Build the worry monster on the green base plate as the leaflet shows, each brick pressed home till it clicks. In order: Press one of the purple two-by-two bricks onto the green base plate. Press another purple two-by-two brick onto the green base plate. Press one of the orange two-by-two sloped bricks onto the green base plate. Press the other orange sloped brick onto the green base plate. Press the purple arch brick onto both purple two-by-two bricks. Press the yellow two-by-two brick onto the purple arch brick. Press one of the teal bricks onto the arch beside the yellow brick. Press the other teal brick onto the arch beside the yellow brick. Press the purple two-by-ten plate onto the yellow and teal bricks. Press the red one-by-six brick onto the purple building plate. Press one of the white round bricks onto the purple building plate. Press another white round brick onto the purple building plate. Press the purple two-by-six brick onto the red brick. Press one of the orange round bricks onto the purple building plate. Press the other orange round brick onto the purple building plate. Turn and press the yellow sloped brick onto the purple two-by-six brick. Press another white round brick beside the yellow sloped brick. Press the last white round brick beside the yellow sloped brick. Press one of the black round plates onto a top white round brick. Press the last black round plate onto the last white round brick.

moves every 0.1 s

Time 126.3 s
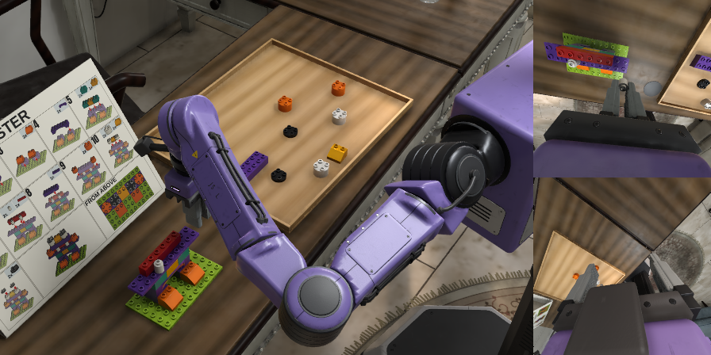C545 R572693637500600500598500520094e641652590 L466736462501600501554499584014e512706396

L472502463
L483508477
L491511489
L497510497
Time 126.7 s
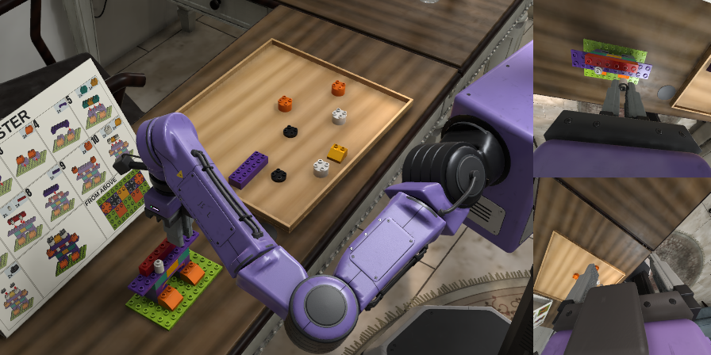C545 R572693636500600500598500520094e641652590 L459738453500600500554500584014e513709395

L499507499
L500504500
hold
hold
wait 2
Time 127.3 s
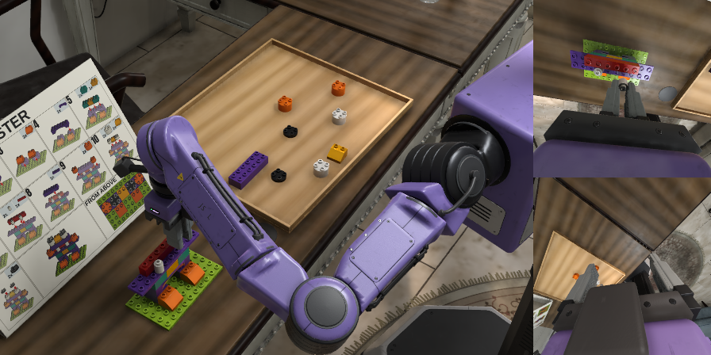C545 R572693637500600500598500520094e641652590 L459739453500600500554500584014e514709395

L501508502499500505500
L501515503498500510500
L501519504497500514500
L501518503497500515500
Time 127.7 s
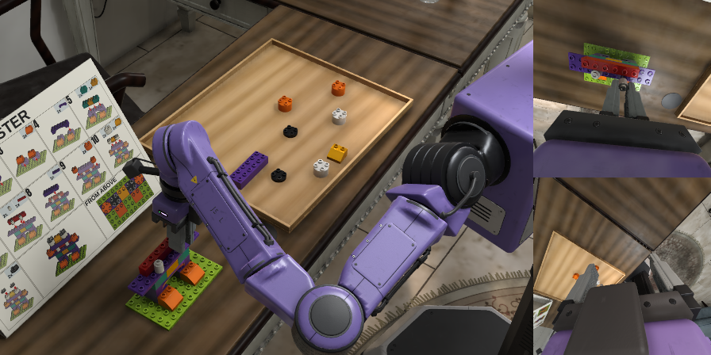C545 R572693637500600500598500520094e640652590 L459742453492600498553506584014e516713394

L500515501498500511500
L500512500
L498508499
L496504499500500499500
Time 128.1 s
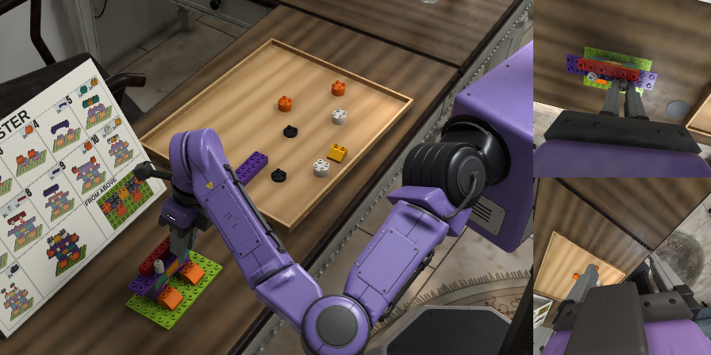C545 R572693637500600500598500520094e640652590 L459746454482598496552513584014e519718393

L496502499502500490500
L497502500504500482500
L498504500504500483500
L499505500
